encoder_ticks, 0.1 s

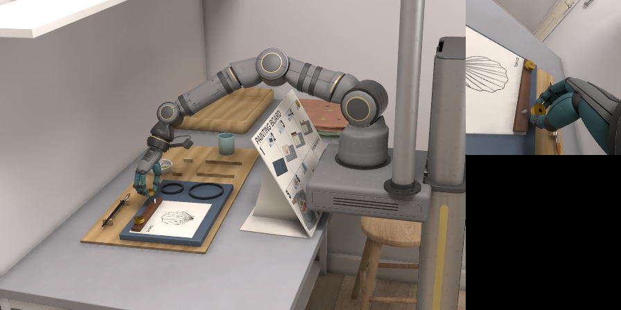R joints 10 67 36 61 -1 38 -63, 614 183 76, 0 0 -100, 43 90 0, 18, tips 13 24 104, 20 54 105, 5 55 105. Torso joints 584. Base. Camera -179 1725 885, 31 -87 -38, -95 -32 -4
2163,2808,2462,2744,2039,2485,1329,18,13,24,104,20,54,105,5,55,105,584,0,0,2048

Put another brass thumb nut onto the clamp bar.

2168,2801,2463,2765,2040,2472,1329,3,15,42,98,19,44,102,5,47,102,584,0,0,2048
